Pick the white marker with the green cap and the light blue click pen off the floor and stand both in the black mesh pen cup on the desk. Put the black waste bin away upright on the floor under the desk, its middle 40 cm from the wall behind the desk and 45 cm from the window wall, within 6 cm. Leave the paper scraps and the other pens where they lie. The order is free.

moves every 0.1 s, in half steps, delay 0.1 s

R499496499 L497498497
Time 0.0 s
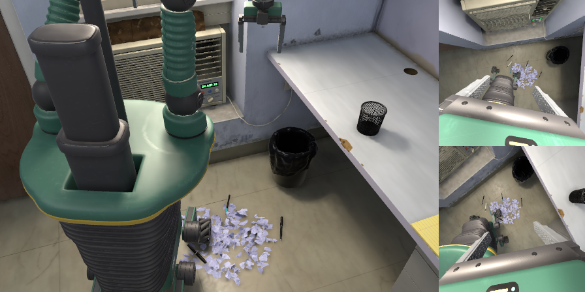C543 R534660533500600500600500492110e476589480 L444643583500600500600500492110e398601525

R497498497
R497504497e500508500 L499504499e501508501
R497512497e500516500 L499512499e501518501
R499520499e501526501 L499520499e501526501
R497528500e501532501 L499528499e501532501
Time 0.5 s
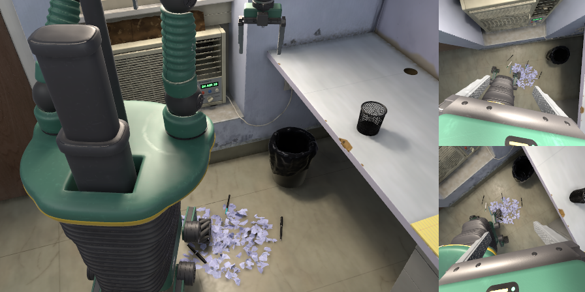C543 R534661533500600500600500492110e476591480 L444644583500600500600500492110e398603525

R497534500e500538503 L497534497e500538500
R499540499e499542501 L496540499e499540499
R499546499e500542500 L496546499e497540497
R497548497e500542500 L499548499e497540497
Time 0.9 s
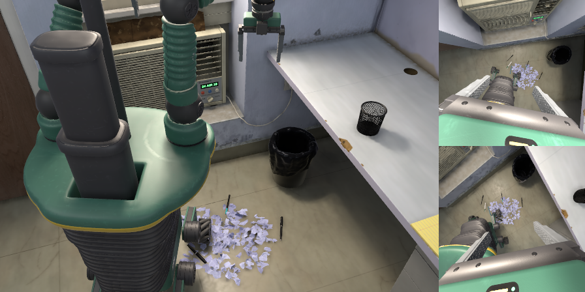C543 R534669533500600500600500492110e476598480 L444652583500600500600500492110e398610525

R499540499e500542500 L497542497e500542500
R499538499e500542500 L497540497e500542500
R499538499e500542500 L499540499e500542500
R497536497e500542500 L499538499e501542501
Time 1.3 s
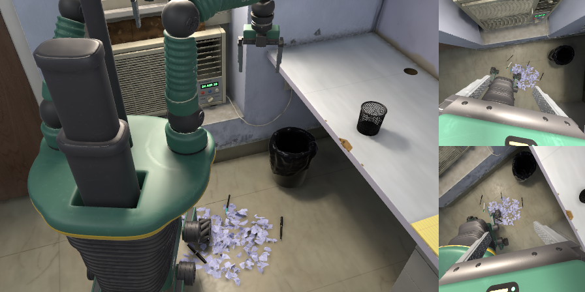C543 R534679533500600500600500492110e477607480 L444662583500600500600500492110e398618525

R497536497e499542501 L499538499e501542501
R499540499e499542501 L497540497e500542500
R499540499e501542501 L497538497e500542500
R499536499e500542500 L499536499e501544501
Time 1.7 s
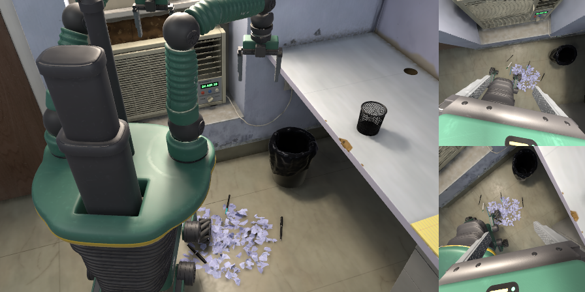C543 R533687533500600500600500492110e476616480 L444670583500600500600500492110e398627525

R499538499e500542500 L499540499e501544501
R499538499e500542500 L499540499e501544501
R497538500e500542500 L499538499e500542500
R499536499e500542500 L497536497e500542500
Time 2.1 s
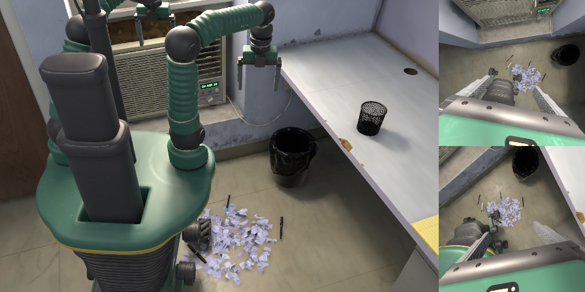C543 R534697533500600500600500492110e477625480 L444680583500600500600500492110e398636525

R497540497e499542501 L497540497e500542500
R497540497e499542501 L499540499e500542500
R499538499e500542500 L499538499e501542501
R499536499e501542501 L499536499e501544501
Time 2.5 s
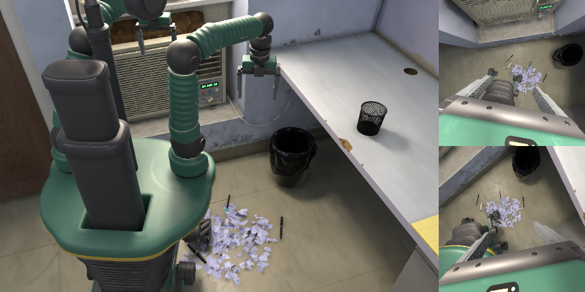C543 R533706533500600500600500492110e476634480 L444689583500600500600500492110e398645525

R499538499e501542501 L499540499e500544500
R499538499e500542500 L497540500e500542500
R499540499e500542500 L496540499e500542500
R499538499e500542500 L497536497e501544501
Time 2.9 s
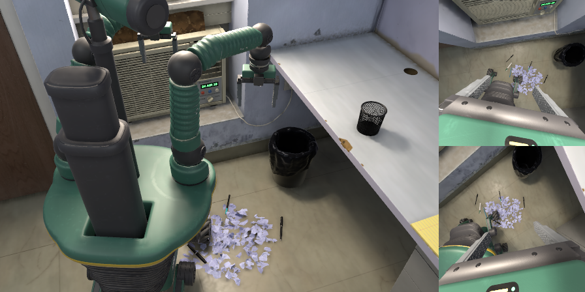C543 R533714533500600500600500492110e477643480 L444697583500600500600500492110e398654525

R499538499e499542501 L499538499e501544501
R499536499e499542501 L499538499e501542501
R499538499e500542500 L499538499e500542500
R499540499e500542500 L499540499e500542500
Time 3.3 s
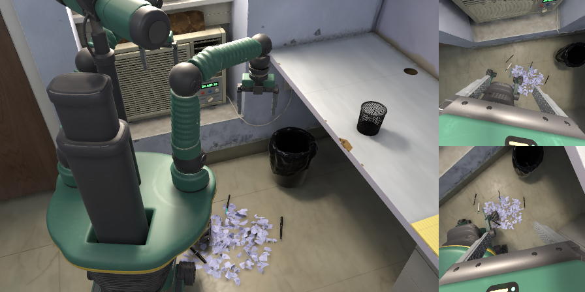C543 R534724533500600500600500492110e476652480 L444707583500600500600500492110e398663525

R497540500e500542500 L499540499e500542500
R497538500e500542500 L499540499e500542500
R499536499e500542500 L499538499e500542500
R499536499e500542500 L499536499e499542501
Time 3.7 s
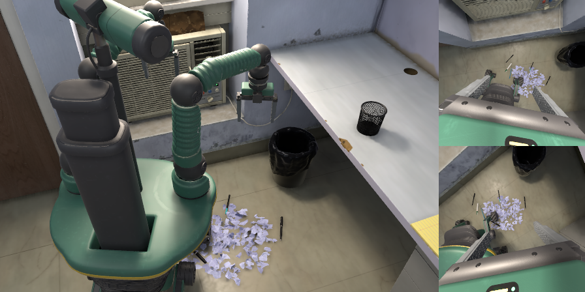C543 R533733533500600500600500492110e477660480 L444716583500600500600500492110e398672525

R499536499e500542500 L499536499e499542501
R499534499e499542501 L499536499e501542501
R499530499e499542501 L499530499e503544503
R499522499e500536500 L499522499e504540504
